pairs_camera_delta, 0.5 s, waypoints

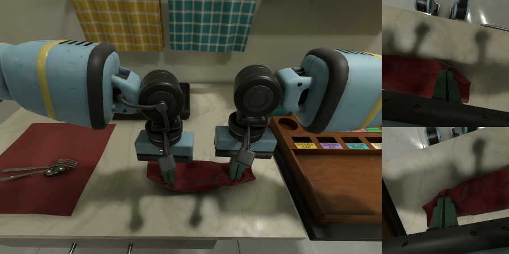R 106 110 390, 0 82 57, -100 -4 5, 2. L -52 119 390, -1 82 57, -100 -4 4, 2. Base. Head 0 45. Camera 1203, 0 -71 -71

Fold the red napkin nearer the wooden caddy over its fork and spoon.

R: position x=+0 y=+21 z=-4 rotation rx=-0.4 ry=-0.7 rz=-0.7 grip=-2 | L: position x=+0 y=+27 z=-4 rotation rx=+0.0 ry=-0.6 rz=-0.6 grip=-2 | base forward=+0 left=+0 turn_left=+0.0
